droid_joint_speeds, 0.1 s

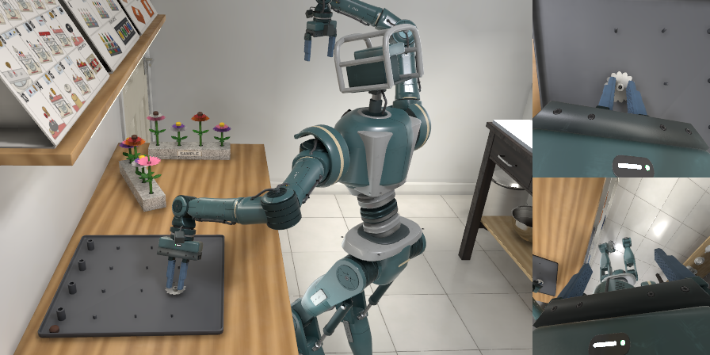R joints 160 15 -131 67 -26 108 -143, 395 -132 485, 0 0 -100, 0 -100 0, 110. L joints 89 122 -107 107 -123 86 118, 110 676 29, -31 40 -86, 80 60 0, 20. Torso joints 387. Base. Camera -841 1236 899, 66 -61 -45, -66 -75 4

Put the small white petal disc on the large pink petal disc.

[0.00, 0.00, 0.00, 0.00, 0.00, 0.00, 0.00, 0.00, 0.00, 0.01, 0.00, -0.01, 0.00, -0.01, -0.01, 0.82, 0.000, 0.000, 0.000, 0.00]
